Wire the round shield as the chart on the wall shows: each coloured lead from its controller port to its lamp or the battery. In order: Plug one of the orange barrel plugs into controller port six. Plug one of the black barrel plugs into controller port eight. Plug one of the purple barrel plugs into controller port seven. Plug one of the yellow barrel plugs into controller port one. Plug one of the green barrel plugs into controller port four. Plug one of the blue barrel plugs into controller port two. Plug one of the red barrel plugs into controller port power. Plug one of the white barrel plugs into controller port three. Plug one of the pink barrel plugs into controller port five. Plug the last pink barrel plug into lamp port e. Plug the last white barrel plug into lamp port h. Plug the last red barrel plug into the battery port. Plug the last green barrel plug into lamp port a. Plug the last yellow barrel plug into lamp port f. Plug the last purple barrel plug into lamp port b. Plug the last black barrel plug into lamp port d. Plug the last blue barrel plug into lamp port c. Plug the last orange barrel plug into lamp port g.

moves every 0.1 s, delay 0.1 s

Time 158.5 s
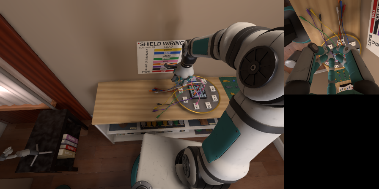C558 R558656371504600507592493539026t500478646i519494646m512516646r488516646l481494646e554536280

R483550520498509508500t500501501i501500501m500500501r500500501l499500501
R485552518498508508500
R485552517498508508500
R485551517497508508500t500499500
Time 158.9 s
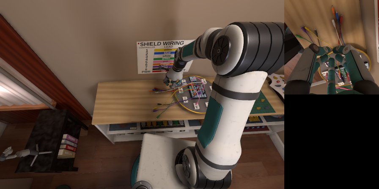C558 R550677380493600503596506526024t500479647i518494646m511516646r489516646l481494646e553545300

R484551517497508508500
R484549518497508507500
R484545517497508507500
R490530511498505505500
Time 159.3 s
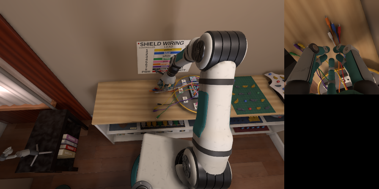C558 R542699388482598498597518514025t500479646i520494647m512516647r488516647l480494647e553560318

R497512503
R501501499
hold
hold
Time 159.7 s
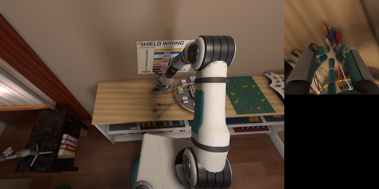C558 R540704391479598498597521511025t500479646i520494647m512516647r488516647l480494647e553566324

hold
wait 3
R490515497500503500500
R481530496500506500500
R485530497
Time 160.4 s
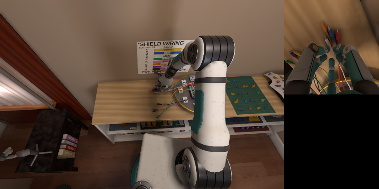C558 R538707391479598498597521509025t500479646i520494647m512516647r488516647l480494647e552568325

R495519498
R498508499
R496501498t500501501i498501500m499498500r501499500l502501500
R496501498t500500501i497501499m498498499r502498499l503501499
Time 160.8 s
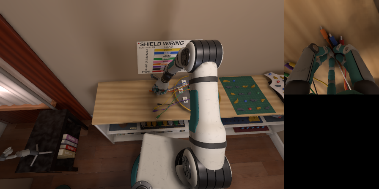C558 R534716390479598499598521506024t500480646i520494647m512516647r488516647l480494647e550573329

R497502498t500502499i493502497m496494497r504495497l507502497
R498502498t500503498i492502496m495494496r505494496l508502496
R498502498
Rt500502500r503496498
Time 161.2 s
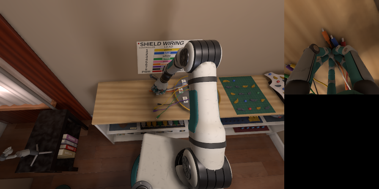C558 R532716390479598499598521506017t500483644i514496645m509512645r490513645l486495645e549573329

R499501499
hold
hold
R500499498m497496498r503496498
